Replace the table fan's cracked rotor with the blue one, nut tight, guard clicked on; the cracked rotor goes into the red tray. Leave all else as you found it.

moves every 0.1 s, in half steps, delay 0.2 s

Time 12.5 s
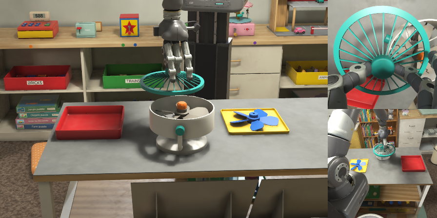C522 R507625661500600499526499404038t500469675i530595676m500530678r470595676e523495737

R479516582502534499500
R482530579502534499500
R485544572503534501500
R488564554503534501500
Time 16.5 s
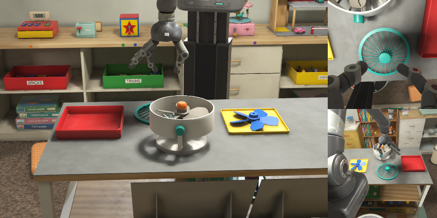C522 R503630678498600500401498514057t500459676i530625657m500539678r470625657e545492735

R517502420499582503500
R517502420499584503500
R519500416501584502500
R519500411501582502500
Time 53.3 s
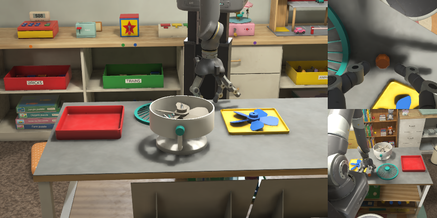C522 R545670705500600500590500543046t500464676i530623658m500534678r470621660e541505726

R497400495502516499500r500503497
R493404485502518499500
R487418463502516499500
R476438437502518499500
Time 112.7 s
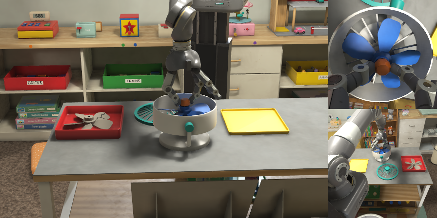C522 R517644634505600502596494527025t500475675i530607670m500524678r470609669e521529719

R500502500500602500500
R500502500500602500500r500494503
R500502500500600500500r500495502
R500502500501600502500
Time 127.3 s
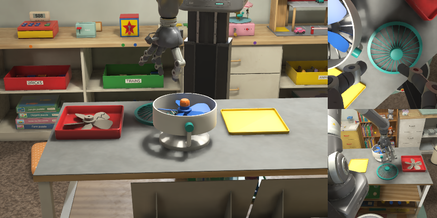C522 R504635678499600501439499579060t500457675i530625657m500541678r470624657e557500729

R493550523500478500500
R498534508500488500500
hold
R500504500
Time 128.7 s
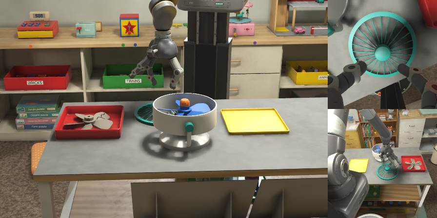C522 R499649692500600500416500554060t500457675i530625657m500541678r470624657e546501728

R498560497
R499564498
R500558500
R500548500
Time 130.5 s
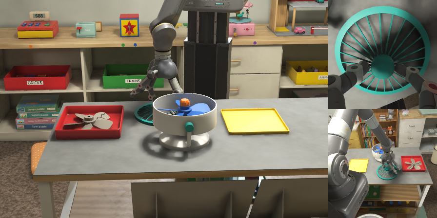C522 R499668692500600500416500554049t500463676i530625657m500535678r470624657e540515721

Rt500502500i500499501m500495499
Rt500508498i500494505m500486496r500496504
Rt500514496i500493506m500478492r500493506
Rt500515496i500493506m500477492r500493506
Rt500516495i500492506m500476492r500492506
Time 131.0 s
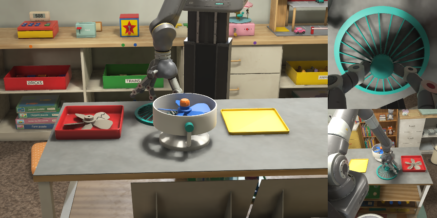C522 R499668692500600500416500554041t500466676i530622660m500530678r470623659e540515721

R500494500i500492506r500492506
R498482501t500516496i500492506r500492505
R497470507i500492505r500492505
R493458511i500492505r500492505
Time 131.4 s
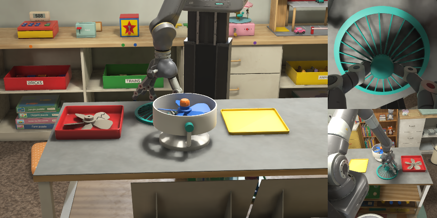C522 R499667692500600500416500554040t500467675i530612667m500530678r470613666e540515721

R492436514r500492505
R492416514i500494503r500492505
R495406510500496500500r500492504
R499404503502490499500i500496502
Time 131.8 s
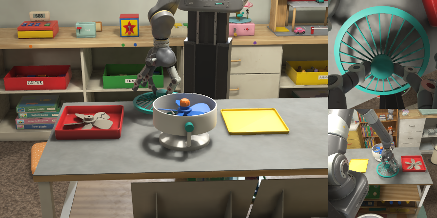C522 R498655694500600500416500554040t500467675i530604672m500530678r470603672e541506725

R500404493502480499500i500496502
R504408484502470499500i500496502r500497501
R511424468503466501500
R515444451501464502500
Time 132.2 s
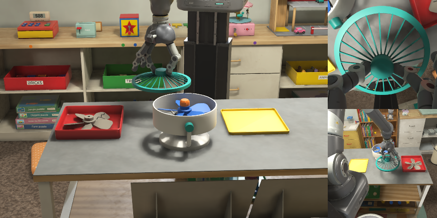C522 R497636694500600499411500546040t500467675i530599675m500530678r470596676e546492735

R520470437500464500500
R522490431502466499500i500498500
R522502431502466499500
R523504430500466500500
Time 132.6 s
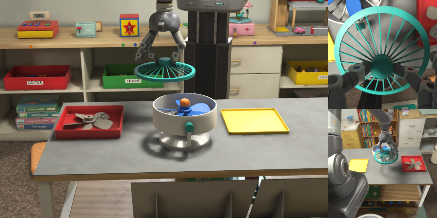C522 R501623685499600500402500521040t500467675i530597676m500530678r470594676e548487739

R523504433499466498500
R523504433499466498500
R521504429498466501500
R522504428498466501500
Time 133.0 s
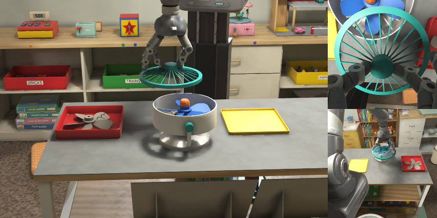C522 R506623669500600501400500494040t500467675i530594676m500530678r470594676e548494734

R524504427499466498500
R524506423499466498500
R526506419498468501500
R527506421498472501500
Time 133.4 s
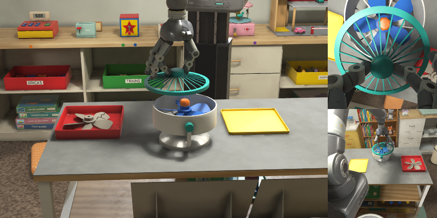C522 R511623651500600501406500465040t500467675i530595676m500530678r470594676e547502728

R522504435497478499500
R512502458497486499500
R505500481
R501502495
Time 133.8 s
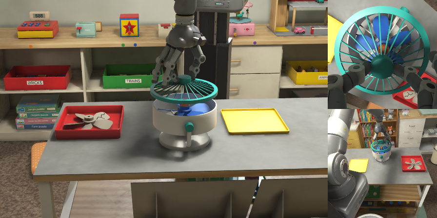C522 R517624635500600500415500447040t500467675i530595676m500530678r470594676e545514721

hold
hold
R500520500
R500538500
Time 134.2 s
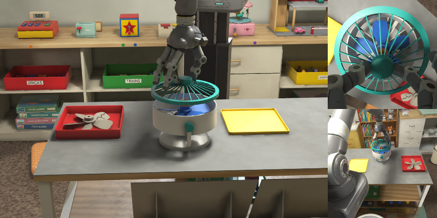C522 R517624634500600500416500446040t500467675i530595676m500530678r470594676e545516720

R500544500
R498538501
R498528501
R500520500
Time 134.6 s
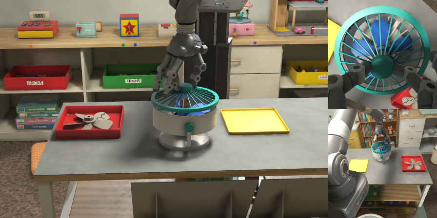C522 R517631634500600500416500446040t500467675i530595676m500530678r470594676e544520719

R500516500
R500514500
R500514500
R500516500
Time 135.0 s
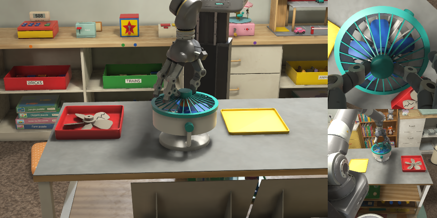C522 R517636634500600500416500446040t500467675i530595676m500530678r470594676e544522718

R500522500
R500528500
R500534500
R500538500
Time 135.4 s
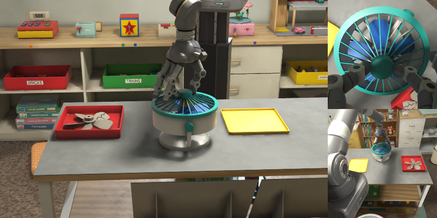C522 R517636634500600499416499446039t500467675i530595676m500529677r470594676e544523717

R501536502503500501500
R501536502
hold
hold
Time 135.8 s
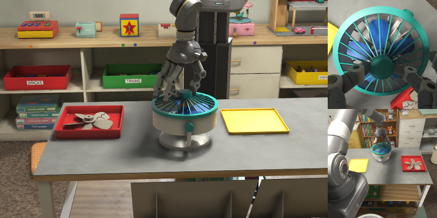C522 R517637634499600499416499446040t500466675i530595676m500529677r470594676e544524717

R501524502
R501514502
R501504502
R501498502
R500496500
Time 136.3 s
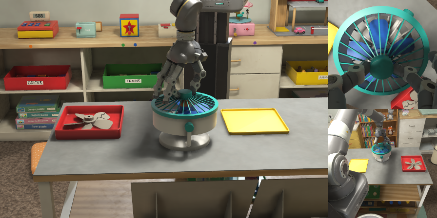C522 R517636634499600499416499446040t500466675i530595676m500529677r470594676e544523717

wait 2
R500500500t500508498m500488497
Rt500501500m500500501
Rt500499500m500501500
Rt500498500m500502500
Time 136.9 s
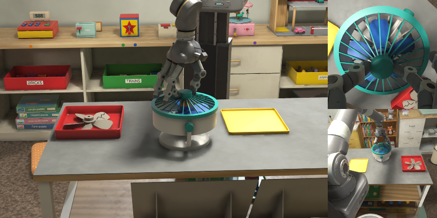C522 R517636634499600500416499446040t500466676i530595676m500530677r470594676e544523717

Rt500497499m500503499
R498496501t500492500i500509496m500508500r500509496
R499480503t500484500i500516492m500516500r500517491
R501458502t500478500i500517490m500523500r500517490
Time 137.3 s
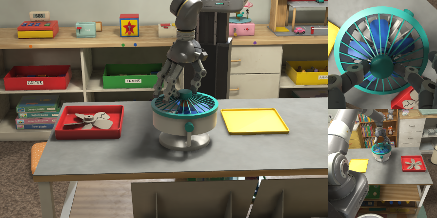C522 R517636634499600500416499446047t500463676i530595676m500533678r470595676e544523718

R501432502t500474500i500516489m500526500r500516489
R501416506i500514490m500519500r500514490
R503410521r500510492
R506416541i500506495r500506495
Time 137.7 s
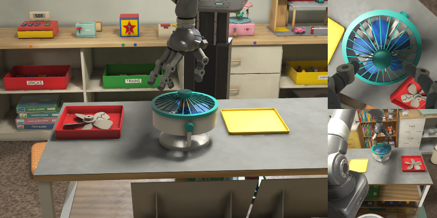C522 R517624634499600500416499446097t500439676i530615664m500560678r470615664e545517720

R511436566r500503497e524416551
R514458585i500502498m500501500e526414559
R515476591e521422562
R515486587e516434558
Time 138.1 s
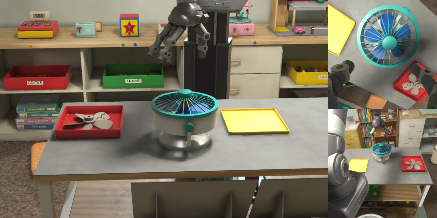C522 R518608642499600499416499446110t500432676i530623658m500566678r470623658e548501729

R511492568r500501500e511452545
R507496547e507468531
R504500523
hold
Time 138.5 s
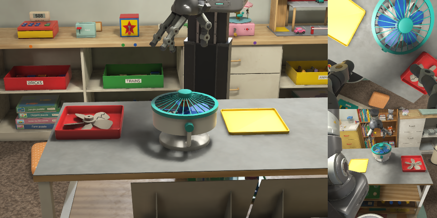C522 R521603661499600499416499446111t500432676i530624657m500566678r470625657e552486741

hold
hold
hold
hold
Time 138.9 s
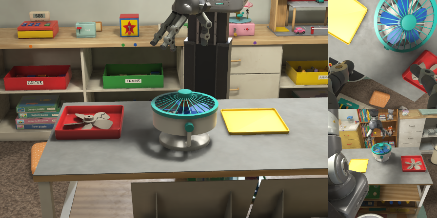C522 R522603663499600500416499446111t500432676i530624657m500566678r470625657e552484743

hold
hold
hold
hold
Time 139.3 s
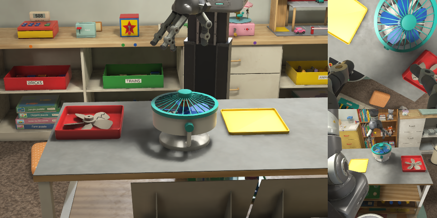C522 R522603663499600500416500446111t500432676i530624657m500566678r470625657e552484743

hold
hold
hold
hold
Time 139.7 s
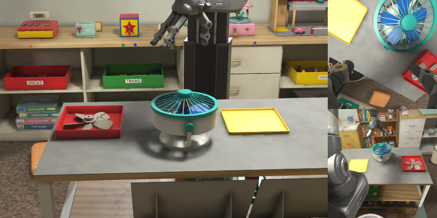C522 R522603663499600500416500446111t500432676i530624657m500566678r470625657e552484743

done
